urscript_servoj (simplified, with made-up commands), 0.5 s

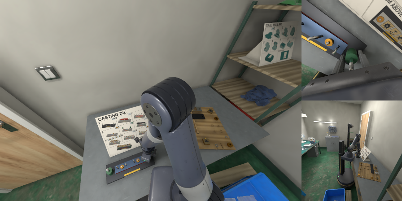R joints -52 37 126 0 17 -30, 224 211 47, 0 0 -100, 99 -15 0, 42. Torso joints 536. Base. Head 9 45. Camera 21 167 765, 70 11 -71, 16 -99 0
servoj([-0.9073, 0.6456, 2.1920, 0.0077, 0.3049, -0.5212])
rq_move(158)
set_torso([0.536])
set_base([0.000, 0.000, 0.0000])
set_head([0.1558, 0.7846])

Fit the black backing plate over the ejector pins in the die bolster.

servoj([-0.8803, 0.4608, 2.1874, 0.0044, 0.4966, -0.5577])
rq_move(101)
set_base([0.000, 0.000, -0.0003])
